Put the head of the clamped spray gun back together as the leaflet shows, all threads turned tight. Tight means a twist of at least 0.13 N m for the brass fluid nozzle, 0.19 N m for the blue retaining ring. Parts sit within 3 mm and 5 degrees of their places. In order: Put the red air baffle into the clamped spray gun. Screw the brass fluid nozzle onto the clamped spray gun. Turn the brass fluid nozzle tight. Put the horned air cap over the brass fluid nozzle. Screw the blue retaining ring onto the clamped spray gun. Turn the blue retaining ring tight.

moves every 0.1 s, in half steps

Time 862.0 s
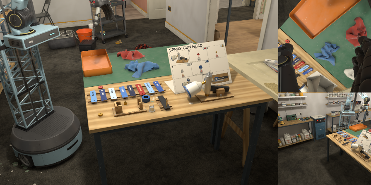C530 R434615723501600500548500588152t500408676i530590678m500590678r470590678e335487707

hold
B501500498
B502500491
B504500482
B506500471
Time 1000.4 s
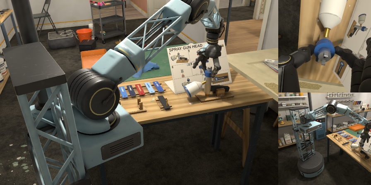C530 R601666590499600500467500594044t500465676i530606671m500532678r470605671e547551499

R502498498500596500500
R500500498500596500500i500495503m500485496e482490515
R500500498498598500500i500495502r500497501
R500500500498600500500
R500500500498600498500r500497501
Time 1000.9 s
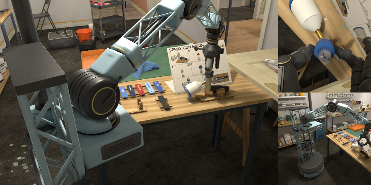C530 R601666590499600500549500587044t500465676i530599675m500533678r470599675e542549503

R500498498498600498500i500496502r500496501
R502500498498600500500
R502500498498600500500
R500500498498600500500
R500500498498600500500
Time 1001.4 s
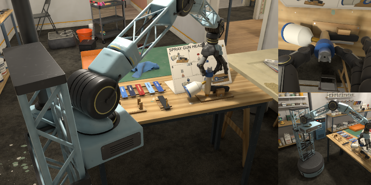C530 R601666590500600500598500519044t500465676i530595676m500532678r470595676e535547509

R500500498500600500500
R500500498500600500500
R500500498498600500500
R500500500498600500500e480504519
R500500500498600500500
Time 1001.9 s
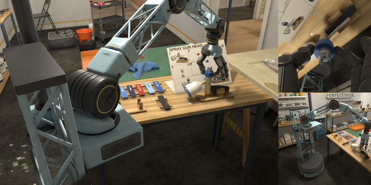C530 R601666590500600500578500437044t500465676i530595676m500532678r470595676e529548514

R500500498498600500500
R500500500498600500500
R500500500498600500500
R500500498500600498500
R500500500498594498500
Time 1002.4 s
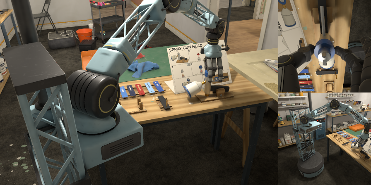C530 R601666590500600500502500400044t500465676i530595676m500532678r470595676e524549519

R500500500498562500500
hold
hold
hold
Rt500505499m500492499
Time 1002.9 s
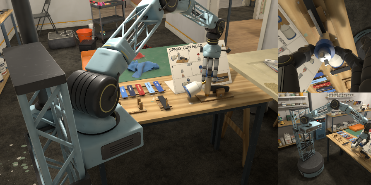C530 R601666590499600500475500403044t500465676i530595676m500533678r470595676e522550521

R500500500500498500500t500499500m500499500
R500500500500496500500m500501500
R500500498500490500500t500499500
R500500498502460500500t500499500m500500499
R500500500502428500500t500498500i500502499m500501500r500502499
